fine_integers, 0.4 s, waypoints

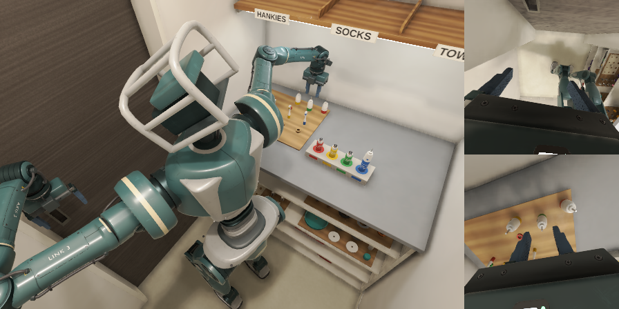R 165 -750 120, 1 0 -100, -100 -10 0, 44. L 311 402 251, 0 0 -100, 0 -100 0, 110. Base. Camera -375 241 943, 51 -40 -76, -69 -72 -9
16526,-75041,12014,-23292,21075,-109,4435,31129,40214,25104,31412,27,25,11000,0,0,0

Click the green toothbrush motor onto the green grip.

16576,-75101,3303,-23230,21011,-81,4435,31130,40193,25105,31413,27,25,11000,-16,10,-1
